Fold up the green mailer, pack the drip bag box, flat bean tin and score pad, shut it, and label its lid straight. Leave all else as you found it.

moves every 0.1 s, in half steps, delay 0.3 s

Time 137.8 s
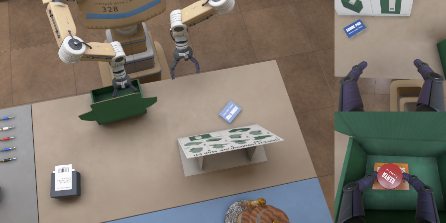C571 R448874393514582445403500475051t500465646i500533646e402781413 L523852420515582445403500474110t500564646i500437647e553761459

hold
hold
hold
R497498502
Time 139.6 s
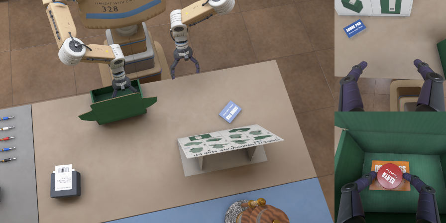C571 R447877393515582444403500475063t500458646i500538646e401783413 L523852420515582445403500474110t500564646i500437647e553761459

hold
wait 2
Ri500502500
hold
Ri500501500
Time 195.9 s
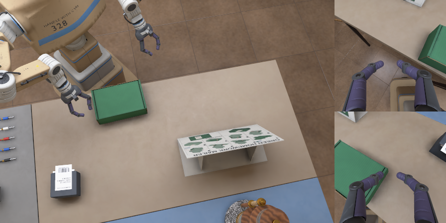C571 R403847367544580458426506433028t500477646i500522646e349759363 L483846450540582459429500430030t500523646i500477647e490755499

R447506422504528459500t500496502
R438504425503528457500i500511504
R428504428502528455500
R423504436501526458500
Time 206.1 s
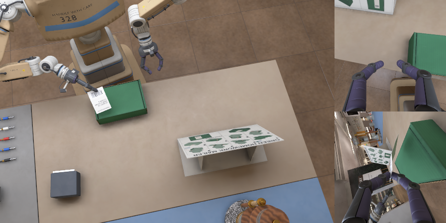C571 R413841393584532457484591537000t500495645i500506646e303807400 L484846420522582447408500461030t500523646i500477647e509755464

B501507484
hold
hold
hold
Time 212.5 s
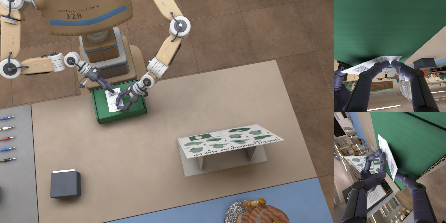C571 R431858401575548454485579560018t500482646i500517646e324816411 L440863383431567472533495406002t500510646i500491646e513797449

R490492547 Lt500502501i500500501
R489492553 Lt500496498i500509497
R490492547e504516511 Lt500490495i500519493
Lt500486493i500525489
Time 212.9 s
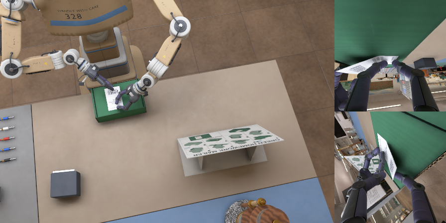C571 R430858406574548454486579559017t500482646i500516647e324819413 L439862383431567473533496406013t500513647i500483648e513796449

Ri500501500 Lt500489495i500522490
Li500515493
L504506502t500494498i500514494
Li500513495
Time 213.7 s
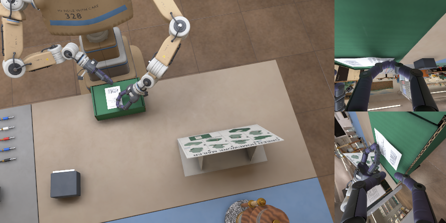C571 R429857411575548455485579560018t500482646i500517647e324821415 L440863383431567473533496406000t500505644i500494645e513797449

R395474475501486486500 L482482545499506498500t500504502i500497502e519486510
R401484465499490491500 L480492558500506500500e521498516
R439492475 L491496540i500497501e513502511
R482496492
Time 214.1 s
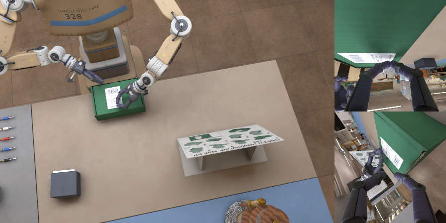C571 R415852409582542461488579560018t500482646i500517647e308814416 L439861385432568474532496405000t500507645i500494645e514795449

R500500500500498500500
R501498502
L499498503
hold
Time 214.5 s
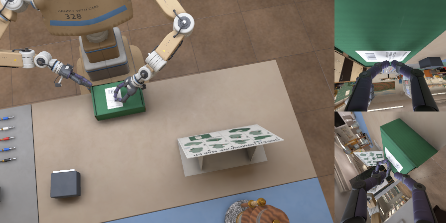C571 R404850405584540464488580559018t500482646i500517647e293804419 L437860392431568475530496405003t500510646i500491646e518795452

R479496491499498498500 L498498513
R449492476498496497500 L495500526
R424488465500496496500 L495510526498500501500
R411488459500494496500 L496522514
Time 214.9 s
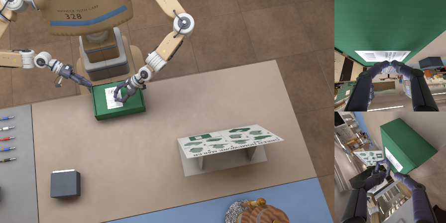C571 R404850405585539465488580559018t500482646i500517647e292803420 L437860392431568475530496405003t500510646i500491646e518795451

R431490469498494497500 L500520504
R472494488
R496498498 L504498502
L502486503
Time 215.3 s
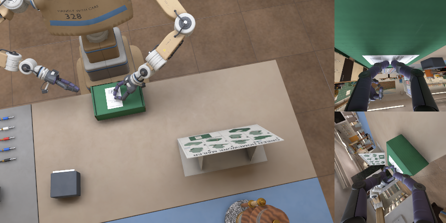C571 R386848397587536467488581557018t500482646i500517647e279793430 L436863395431567475530495405002t500509646i500491646e519797454

L497482527
L489486557
L490504554
L496520525
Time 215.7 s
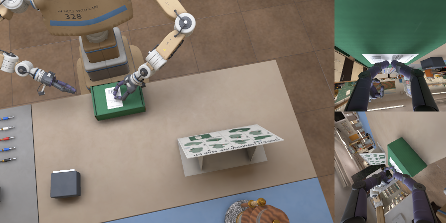C571 R386848396588536468488581557018t500482646i500517647e278792430 L436861397431568475530496405003t500510646i500490646e520796454

L500522507
hold
hold
hold
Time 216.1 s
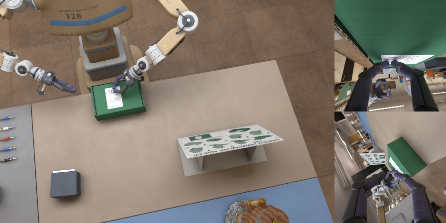C571 R386848396588536468488581557018t500482646i500517647e278792430 L434863404431567475530495405002t500509646i500490646e522799457

hold
R503498501 Li500500501
hold
R503498501 Lt500502501
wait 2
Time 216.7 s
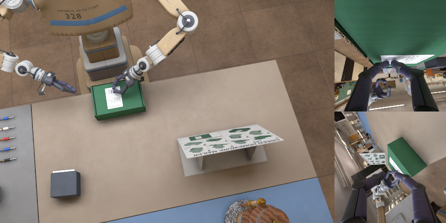C571 R386848396588536468488581557018t500482646i500517647e278792430 L434863404430567474530495405002t500509646i500491646e522799457

R492490502t500497500i500503500 L515466505t500504501i500497501
R486482504t500485500i500515500 L530428508t500518501i500483501
R481476504t500480500i500521500 L558422512t500527500i500472500
R482478506t500483500i500518500 L586444520t500524499i500474499
R483478503 L600454520i500483499e549456557
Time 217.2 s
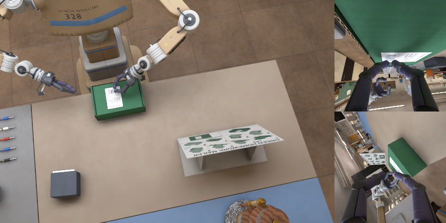C571 R385848396587536468488581557021t500481646i500518647e278792430 L436859404431568475530495405006t500512647i500490647e524797458

R483478503 L602458519
R481480504 L602460519t500501500
R481480504 L602460519
R480480502 L604460520
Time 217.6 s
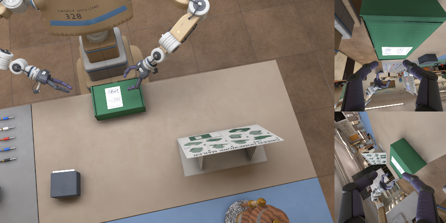C571 R381843396587536468488581557059t500462646i500537647e274789435 L454847408431568474531495405058t500538646i500463647e534788468

R482480501 L595462521
R489486502 L561474513
L522488506
hold
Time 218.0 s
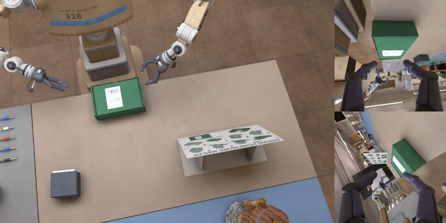C571 R377839396587536468488581557060t500462646i500538647e271786440 L476839412431568474531495405060t500539646i500462647e541781481

hold
hold
hold
hold
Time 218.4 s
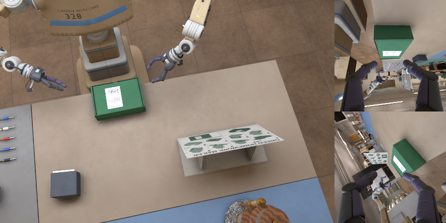C571 R376839396587536468488581557060t500462646i500538647e270785441 L481837413431568475530496405060t500539646i500462647e542780485

R499496503
hold
hold
R498498501
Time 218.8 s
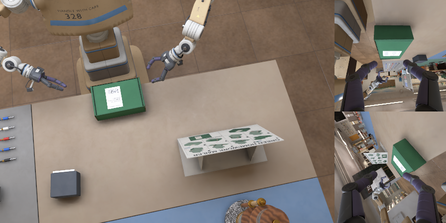C571 R376838396587536468488581557060t500462646i500538647e270785441 L481837413431568475530496405060t500539646i500462647e542780485

hold
R499498503
hold
hold
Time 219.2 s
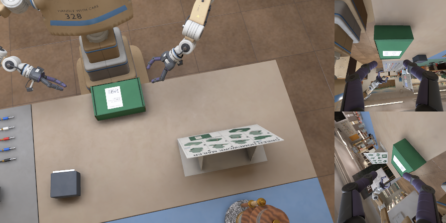C571 R376838396587536468488581557060t500462646i500538647e270785441 L481837413431568475530496405060t500539646i500462647e542780485

done
